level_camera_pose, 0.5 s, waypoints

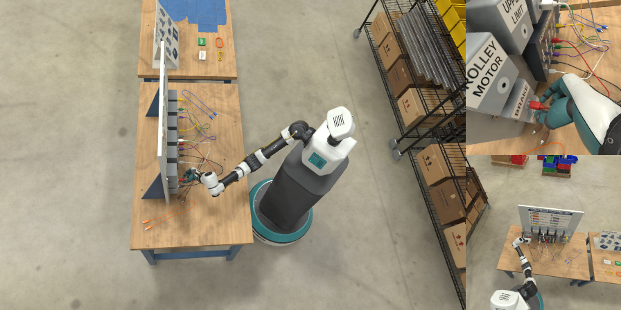R -69 1793 744, -66 72 -22, -5 25 97, 9, tips 15 30 124, 16 63 126, 6 43 74, -10 40 66, -21 39 59. Base. Camera 1968, 11 88 45, 99 -12 0
R483948436434572478495525597009t500500500i500500500m500500500r500500500l500500500 B500500500

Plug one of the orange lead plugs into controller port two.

R500941438434572478495525597000t500511499i501489498r500500499l500500501
